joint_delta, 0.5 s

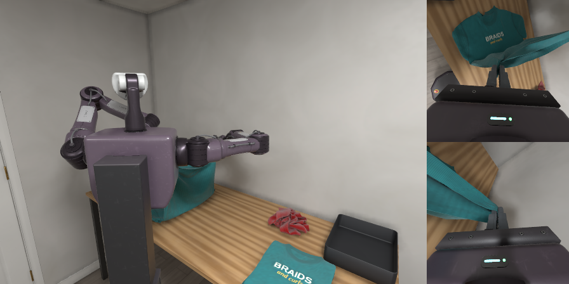R joints 90 68 -94 84 -23 12 -161, 707 -328 373, 77 44 -47, 58 -16 80, 2. L joints 132 10 -104 125 -66 -2 52, 407 -46 377, 51 -16 -85, 34 -87 36, 5. Torso joints 836. Base. Camera -753 -257 779, 97 -4 -24, -4 -100 0

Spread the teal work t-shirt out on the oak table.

R509499502499490502501499 L507505508499496512497502 T488 B500500500
